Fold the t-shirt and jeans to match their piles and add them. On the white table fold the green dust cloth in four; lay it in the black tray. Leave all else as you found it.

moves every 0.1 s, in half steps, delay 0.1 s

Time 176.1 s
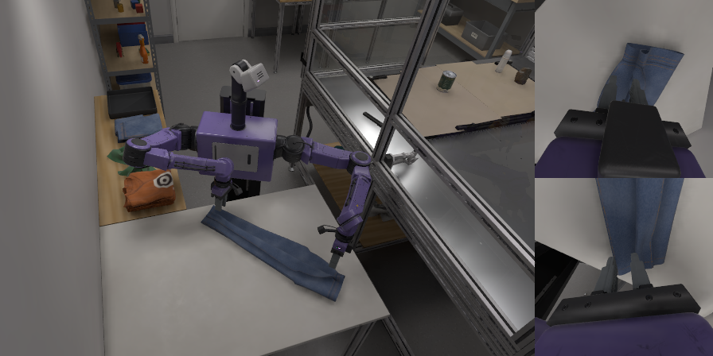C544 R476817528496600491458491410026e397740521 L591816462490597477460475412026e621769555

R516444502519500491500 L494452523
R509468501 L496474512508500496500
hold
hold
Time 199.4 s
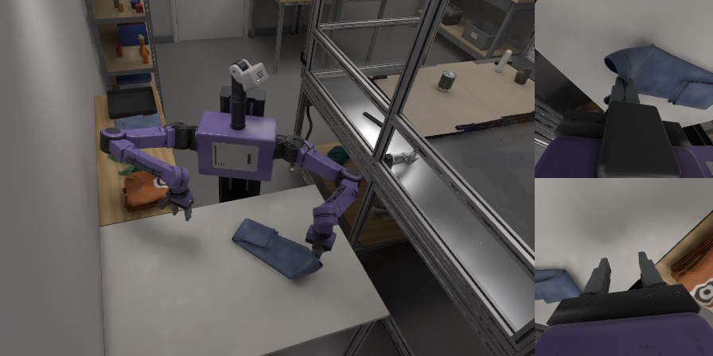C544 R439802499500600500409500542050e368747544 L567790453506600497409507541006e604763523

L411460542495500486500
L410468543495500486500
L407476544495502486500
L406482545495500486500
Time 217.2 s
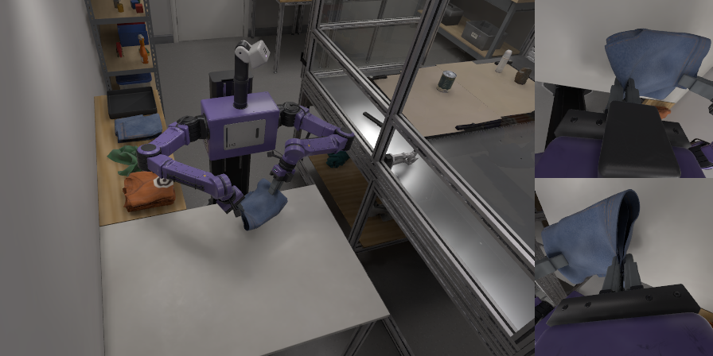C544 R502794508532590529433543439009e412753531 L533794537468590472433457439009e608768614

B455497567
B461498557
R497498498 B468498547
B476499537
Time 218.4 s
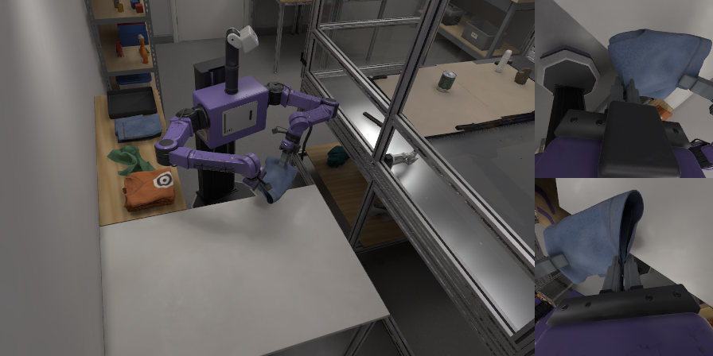C544 R514794538525590535447543427009e420753541 L539794572475590466447457427009e598768657

B471501445
R497498500 B467501435
B464502428
R496498502 B461503423
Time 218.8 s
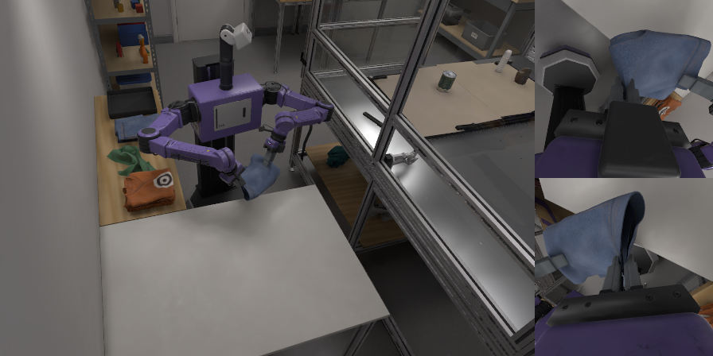C544 R491794542530590531437543435009e397753559 L520794572470590470438457435009e590768648

L499498502 B458503417
L499498502 B456504414
R499498502499502502500 B454504412
B452505409
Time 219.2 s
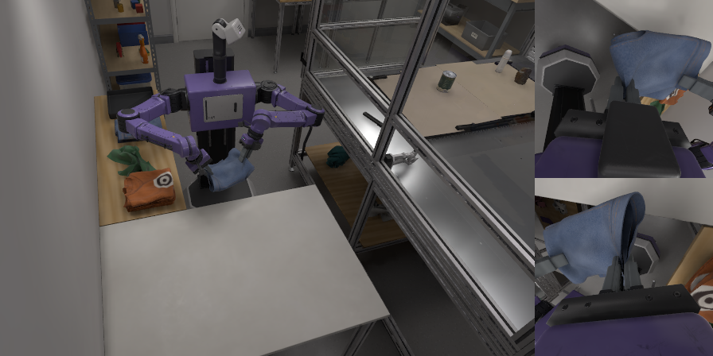C544 R451794557537590523424543452009e362753601 L487794579464591478423457452009e572768634

B451505409
B451505409
B452505411
L504498501500502500500 B452505413
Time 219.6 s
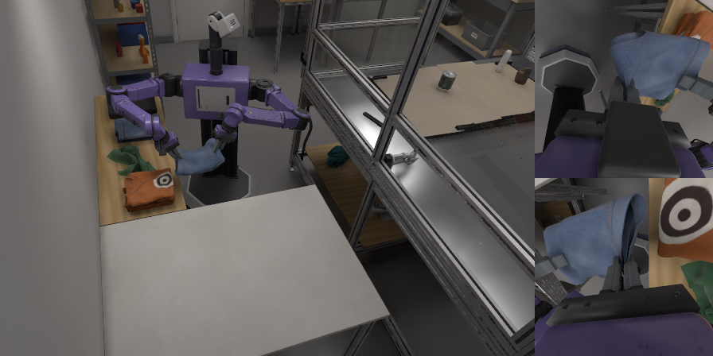C544 R420794579541590514415543471009e345753636 L460794593460591486415458470009e558768628

B454505416
B455504421
B458504425
B460504430
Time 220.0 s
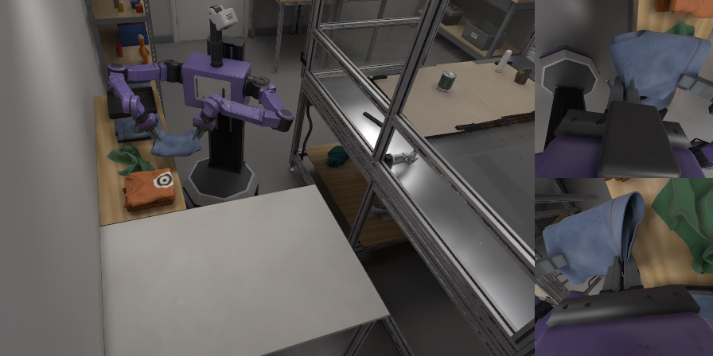C544 R393794610543590503410543492009e334753684 L435793614457590497410457492009e538768624

B464503434
R501500498 B467503443
B471503449
L504500498 B475502456
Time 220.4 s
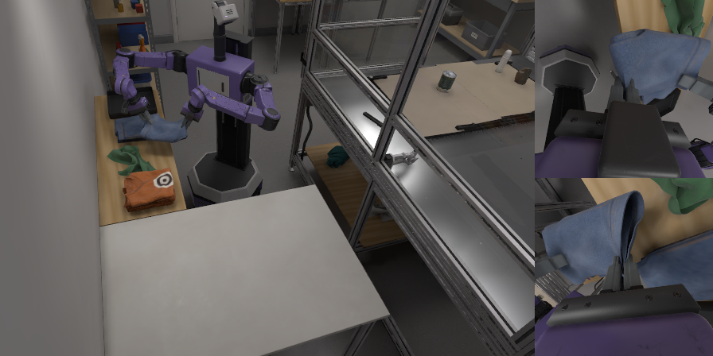C544 R377794639542590495410543510009e333753723 L419793635458590505410457510009e523768625

L504500498 B479502465
R502500497 B484502473
B489501480
B494501489
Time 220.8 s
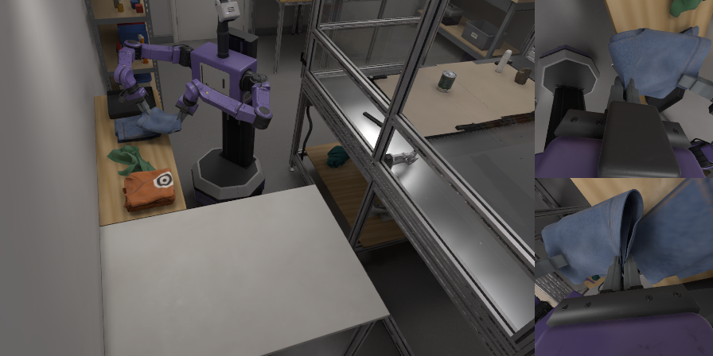C544 R371794658541590490412543520009e337753747 L412793649458590510412457520009e513768627

R501500496 L504500495
hold
R501498498500500500500
hold
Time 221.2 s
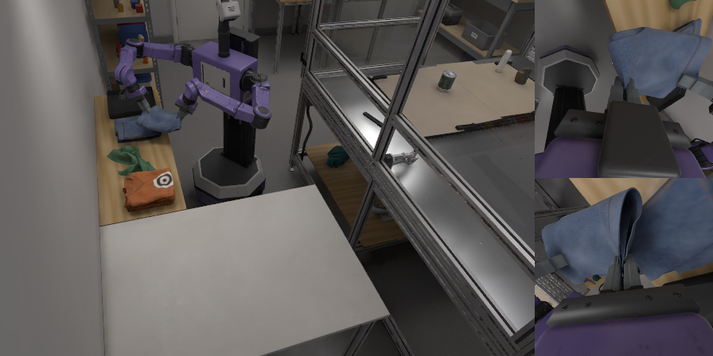C544 R371794659541590490412543521009e338753748 L412794650459590511412457521009e513768627

L502498501498498499500
hold
hold
hold
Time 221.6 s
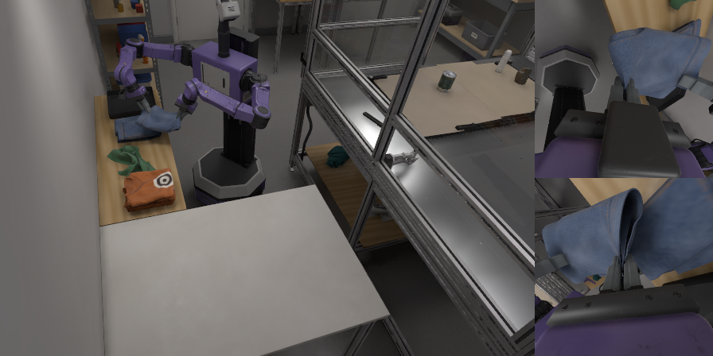C544 R371794660542590490412543521009e338753748 L411794650459591510412458521009e513767627

R483498500500494503500 L484500508500494500500 B500500500
R464498501501488506500 L468500517500488500500
R446500500501482508500 L451500526500482500500
R436500500502480511500 L442500529500480500500e439488503
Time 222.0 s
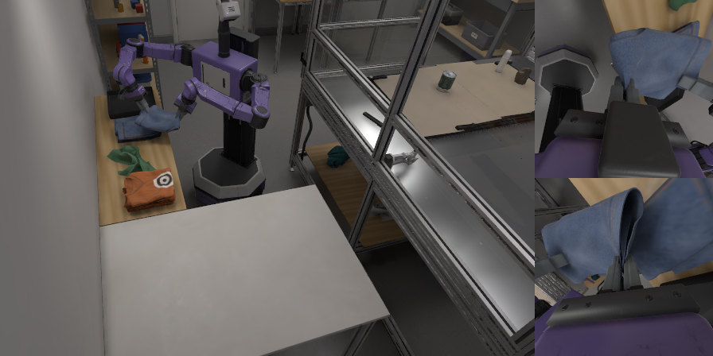C544 R367794660541591492411542517009e338752747 L408794652458591508411457517009e508766627

R430502498502478511500 L435500535500478500500e428486507
R428500497501476513500 L433500535500474500500e423482511
R425502498502474511500 L430500538499472502500e422476515
R425500498501472513500 L427500539499472502500e422474520
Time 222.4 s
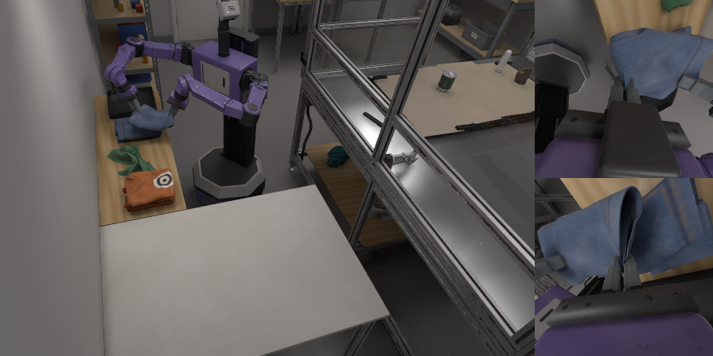C544 R356794659536593497407536505009e340750744 L397794657458591503409458505009e496763629

R426502496499470512500 L426502540499472502500e414474527
R429504496499470512500 L427506539500470500500e416474531
R434512496499472512500 L430512538500470500500e419482533
R439518495499472512500 L434518536500472500500
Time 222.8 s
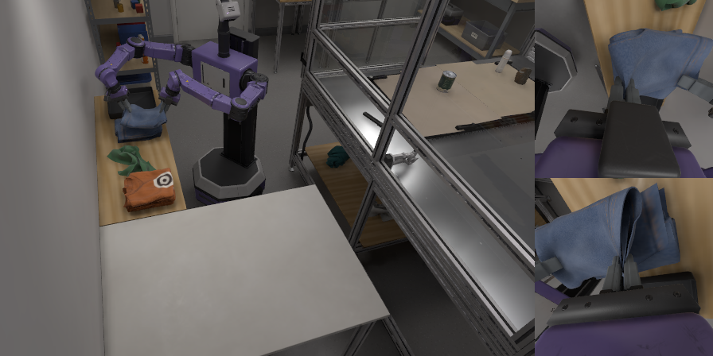C544 R343795659531595503405531489009e342748739 L385795663458591496410458490009e482759633

R445526495498474513500 L439524533500474500500
R452530495496476512500 L445528532499476502500
R459530495496478512500 L451530526499478502500e447500533
R465526497497482510500 L460528525499480502500e453504530
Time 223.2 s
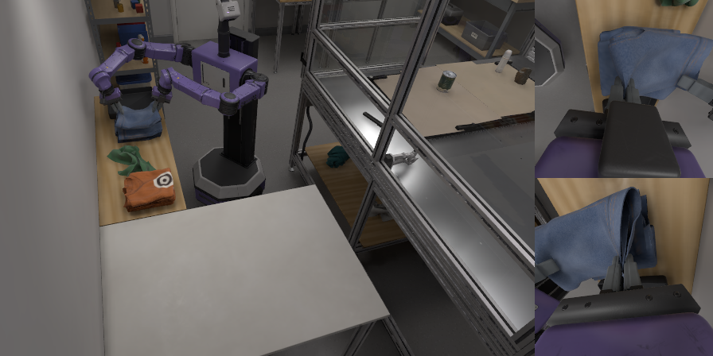C544 R334799658524597506406525475009e344748735 L374799669459591489413458476009e471757639

R477518498 L473518517
R488508499499494504500
L498502503
hold
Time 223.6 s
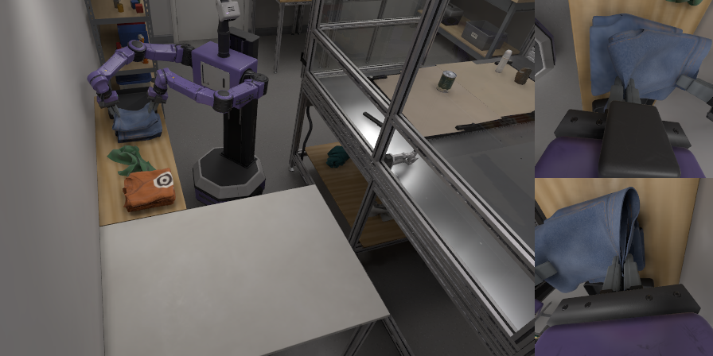C544 R330802658520598507407521469009e344749734 L370802671460590486415457470009e467758642

hold
hold
R501506498 L502506501
R501512498499500502500 L503512500
R502522497 L506522499
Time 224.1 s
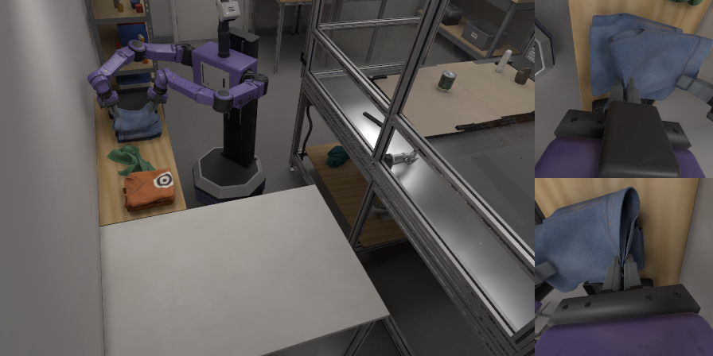C544 R331803657520598507408521468009e344750734 L370803671459590486415457471009e467759642

R502526497498500503500 L506526499
R502532497 L506530499
R504532498499500504500 L506534499e504522495
R504534498 L506534499
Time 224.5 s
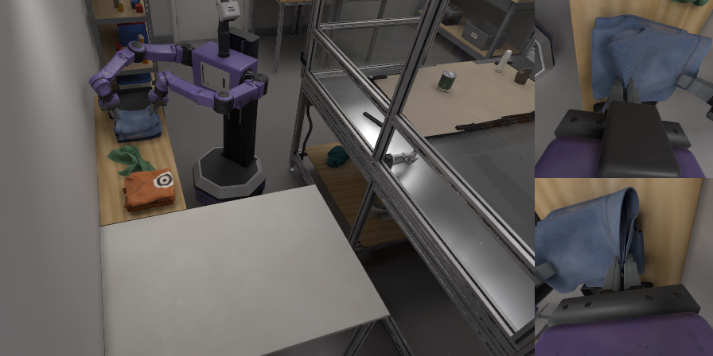C544 R331807657519598506407520468009e343752734 L370807671459590486415457471009e468761641

R504532498499500504500 L507532497
R502530497 L505528496
R501526498 L504526498
hold
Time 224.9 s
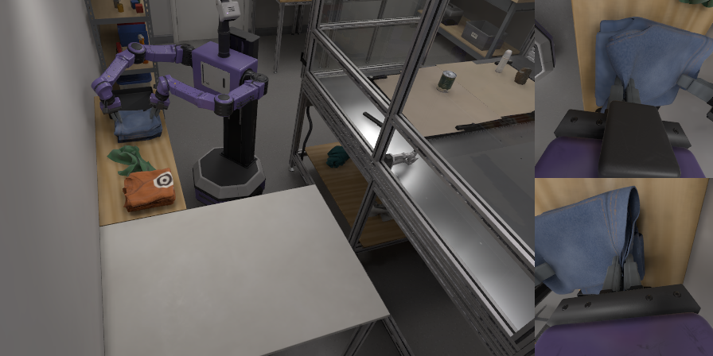C544 R332811657517598506407518468009e343753735 L371812671459590486415457471009e469763640

hold
hold
hold
hold
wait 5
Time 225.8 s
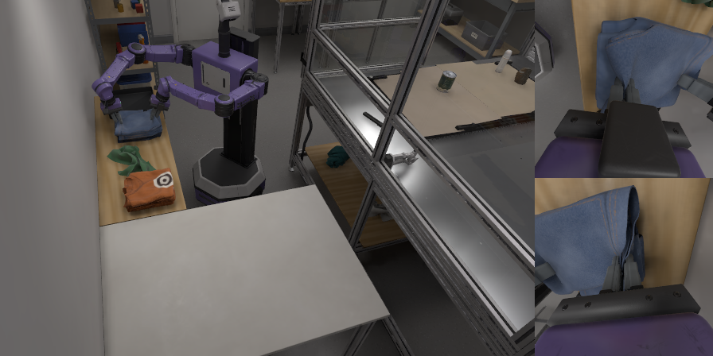C544 R332812657517598506407518468009e343754735 L371813671458590486415456471009e469764640

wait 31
R501508496 L504504495
R502502494 L503498492
R503496492 L504492491
R503492492499500502510 L504490491502500497510
R499492492499500502508 L507490493501500498509
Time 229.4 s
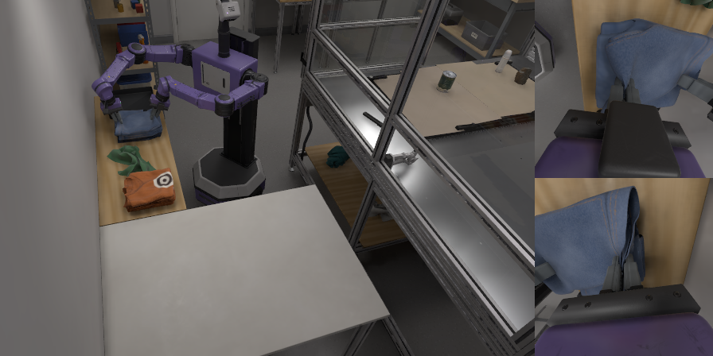C544 R332811656517598506407518468020e343753734 L372812670459590486415457471019e469763640

R496492492498500503507 L510492497500500497508
R490494493 L510494503
R489496495499500504516 L512496504498500499516e505502496
R488498496499500504500 L512496504500500500500
